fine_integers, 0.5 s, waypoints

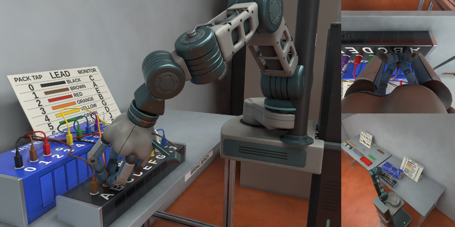R 274 559 78, 50 -1 -87, 61 72 34, 5, tips 0 -7 156, 10 0 157, 0 17 154, -17 0 155. Base. Camera -119 1043 360, 45 -87 -23, -89 -46 -1
27438,55941,7837,9983,24439,2554,508,0,-672,15644,977,0,15720,0,1736,15432,-1681,0,15487,0,0,0

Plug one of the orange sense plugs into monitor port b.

27438,55941,6837,10372,25650,1882,0,0,1430,14218,-2296,0,13311,0,-896,13768,1047,0,13692,-7,-1,12
